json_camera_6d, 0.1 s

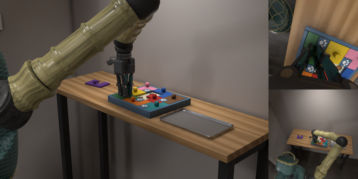R -40 8 1729, 2 95 31, 70 -24 67, 15. Base. Camera 597, -1 -95 -31
{"arm": {"position": [-0.040, 0.008, 1.729], "rotation": [-0.709, -0.204, 0.675, 0.704, -0.237, 0.669], "gripper": 0.015}, "base": [0.000, 0.000, 0.000]}

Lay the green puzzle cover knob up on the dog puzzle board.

{"arm": {"position": [-0.040, 0.010, 1.729], "rotation": [-0.709, -0.204, 0.675, 0.705, -0.239, 0.668], "gripper": 0.027}, "base": [0.000, 0.000, 0.000]}
